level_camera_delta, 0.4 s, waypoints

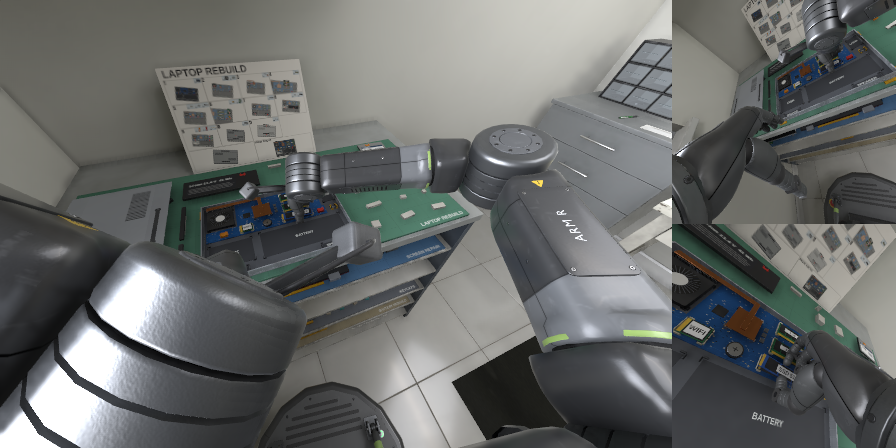R -91 436 422, 0 100 0, -27 0 96, 9, tips 18 30 107, 18 63 108, 7 44 65, -10 41 58, -22 41 53. L -102 288 107, 0 100 0, 60 0 -80, 96, tips 15 12 123, 21 -106 124, 4 -106 125, -13 -107 122, -28 -104 102. Base. Head -11 41. Camera 459, 2 74 67, 100 -2 0

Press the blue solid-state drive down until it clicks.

R500496500500491500496t501502499i501496499m500500500r500502499l501500500 L500500500 B500500500
